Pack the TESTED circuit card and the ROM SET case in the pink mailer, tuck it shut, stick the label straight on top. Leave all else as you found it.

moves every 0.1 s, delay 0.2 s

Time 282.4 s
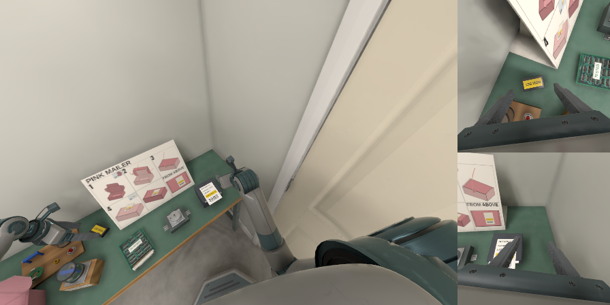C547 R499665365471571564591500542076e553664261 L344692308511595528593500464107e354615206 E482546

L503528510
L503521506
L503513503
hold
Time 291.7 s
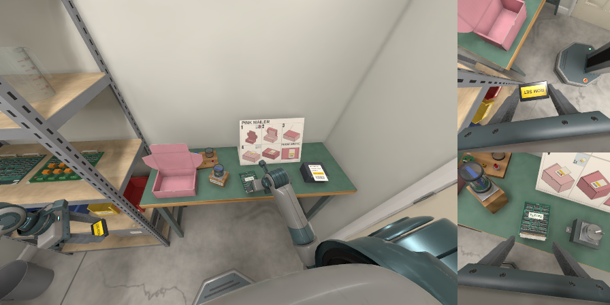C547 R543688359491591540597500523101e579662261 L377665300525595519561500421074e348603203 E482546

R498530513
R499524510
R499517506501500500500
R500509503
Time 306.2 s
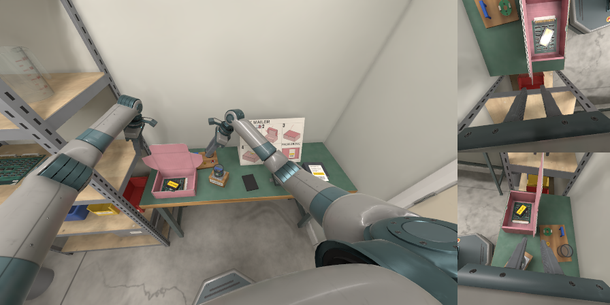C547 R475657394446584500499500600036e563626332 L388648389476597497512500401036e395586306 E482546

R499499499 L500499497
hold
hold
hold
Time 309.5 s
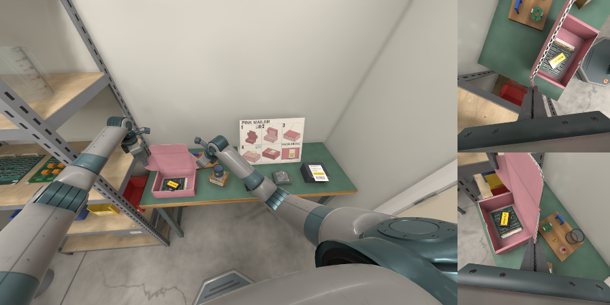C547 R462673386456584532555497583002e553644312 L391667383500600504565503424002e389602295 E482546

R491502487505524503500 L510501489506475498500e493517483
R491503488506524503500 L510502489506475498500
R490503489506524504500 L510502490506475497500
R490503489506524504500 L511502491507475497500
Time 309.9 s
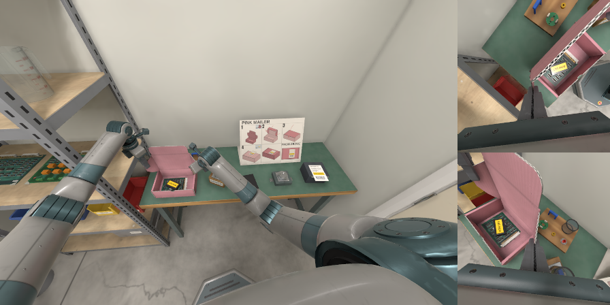C547 R460674383465581548576495564002e546650302 L394668380500600509583505445002e386609289 E482546

R490504489506524505500 L511502491507476496500
R490504490507524505500 L511503491507476496500
R490504490507524505500e473501479 L511503492508476496500
R490505491507523506500e480497492 L511503492508476495500
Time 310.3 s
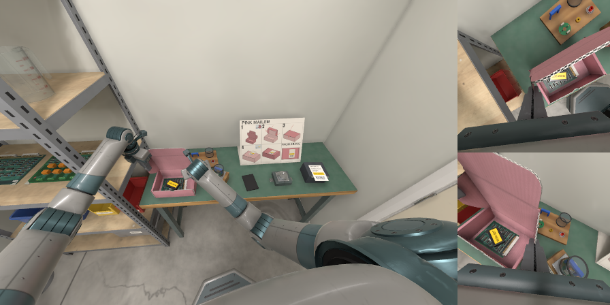C547 R457675380477576561591494541002e536653291 L397669377499599516595506471002e384615282 E482546

R490505492507523507500e487495504 L511503493508477495500
R491507493509521507500e492495508 L511505493510479495500
R493509493512517507500e495497503 L510507492513482495500
R496511492516511505500e501502495 L507510490517488497500
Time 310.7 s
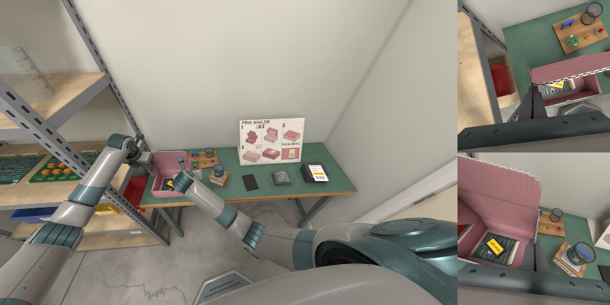C547 R453676378491569571599498515002e529654286 L400671375499597525600502497002e385622276 E482546

R499514491520504503500e509508486 L504513487520495500500
R502516491522499501500e515511481 L502515486522501502500
R504517491524496500500 L501516486523504504500
R504515493520495499500 L500513489519505505500
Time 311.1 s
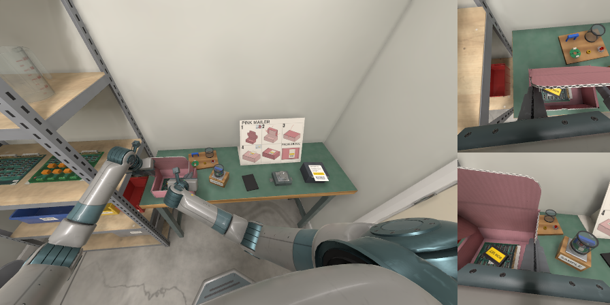C547 R451679376499556583600502500002e529654285 L402674372498591541599497513002e384632264 E482546

R503510495 L501508493
L501503497506502502500
hold
hold
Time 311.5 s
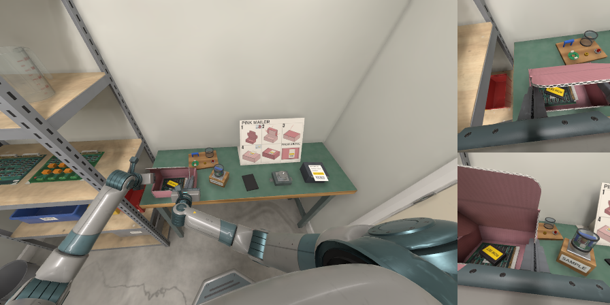C547 R452684374495536593600501505002e535657281 L402679369496579561600499508002e382639247 E482546

L501499499500500500500
L501498499500500500518
hold
hold
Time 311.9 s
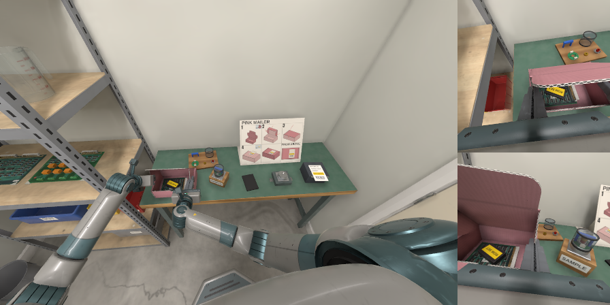C547 R452684374495534594600501505002e535657280 L402679369496578562600499507002e382639246 E482546

L501499499
L502496497
L502481485
L503464472500501501500
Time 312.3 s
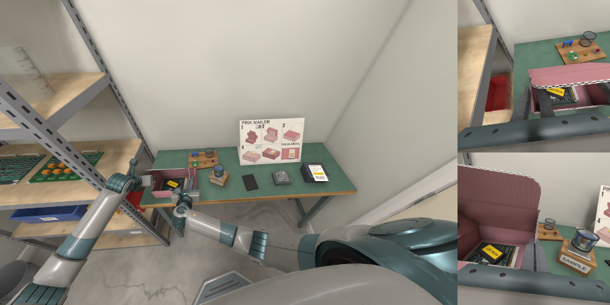C547 R452684374495534594600500505002e535657280 L401679368497578562600499507020e382639246 E482546

L503457467499507503500
L503460469499515506500
L502464474499520508500
L502465477499523509500
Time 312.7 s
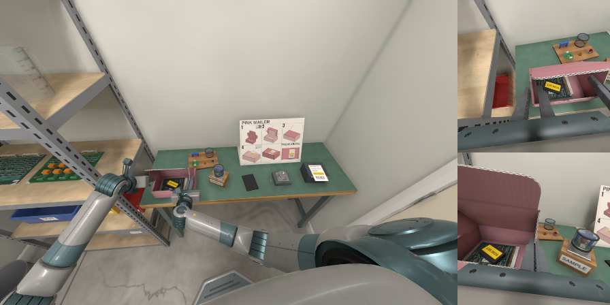C547 R452684374495534594600500505002e535657280 L402669361497579562600500504020e378637242 E482546

L504465480498524509500
L505465484498524509503
L507466489498524509500
L508466493498523509500
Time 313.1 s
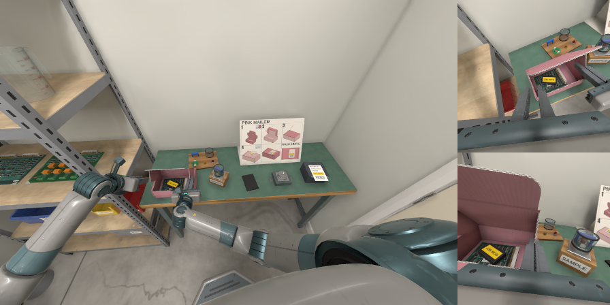C547 R452684374495534594600500505002e535657281 L402658354505579561597510479021e368629238 E482546

L510467496499523509500
L511467499499523509507
L513470504499524509500
L514473508498524509511
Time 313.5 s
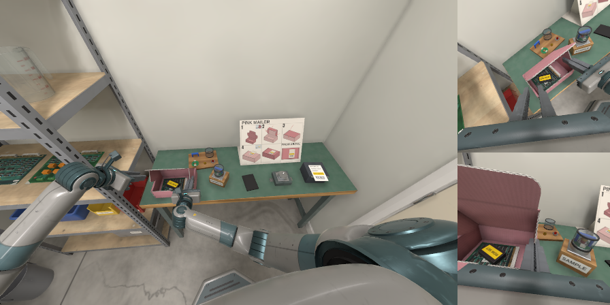C547 R452684374495534594600500505002e535657280 L404648352512581557587519455030e361619241 E482546

L515478513498524509500
L516482517498523509511
L517486521499523509500
L517489523499523509512
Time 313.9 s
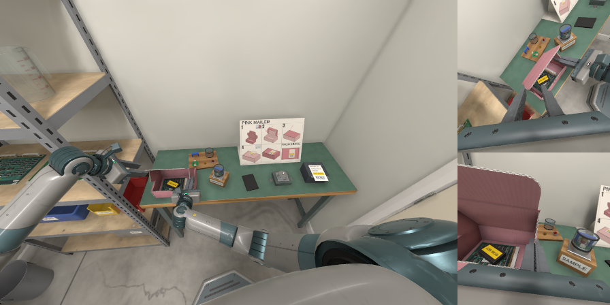C547 R452684374495534594600500505002e535657280 L409640354518584552570526434051e358612248 E482546

L517493525499523509500
L517497525499523509500
L518503526499523510500
L519510528499523510500
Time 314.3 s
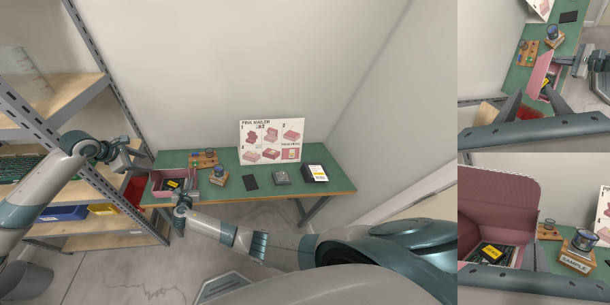C547 R452684374495534594600500505002e535657280 L414637362522586546548531418064e360607259 E482546

L520518529499523510500
L520524527499522509500
L518526517499518507500
L515526505500513505500
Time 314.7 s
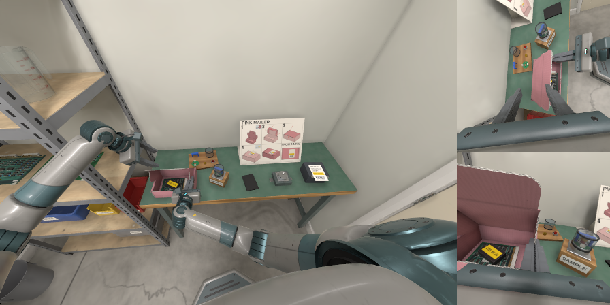C547 R452684373495534594600500505002e535657280 L419641371524589538522534408064e366605271 E482546

L510527493498508503500
L506529487497504501500
L504532487494501500500
L503536489493500500497
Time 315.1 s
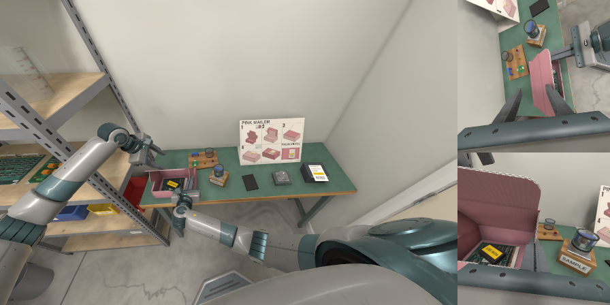C547 R452684373495534594600500505002e535657280 L423649373524591534506533406063e370606276 E482546

L503539495490500500500
L502539500489500499493
L502535504489499499500
L501529506491499499500
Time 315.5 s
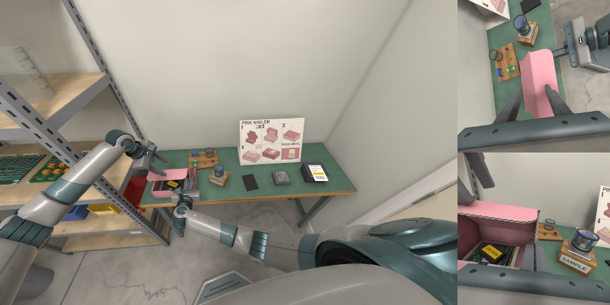C547 R452685374496533594600500505002e535657281 L424660370524594525505524403054e372609276 E482546

L502521503494499500500
L501512501497500500490
hold
hold
